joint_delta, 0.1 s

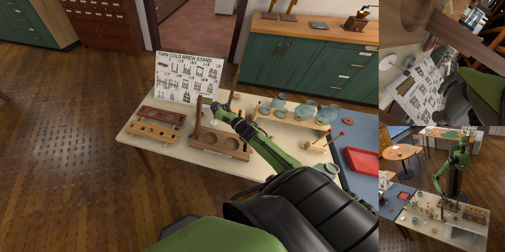R joints -10 44 93 8 -44, 553 -418 148, 87 -49 -6, 49 87 1, 39, tips 15 20 125, 23 73 125, 6 74 126, -10 40 66. Torso joints 667. Base. Head -25 52. Camera 118 -32 685, 56 -26 -79, -42 -91 0

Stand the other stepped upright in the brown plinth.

R501535453541533499t500500500i500500500m500500500r500500500 T493 B500500500
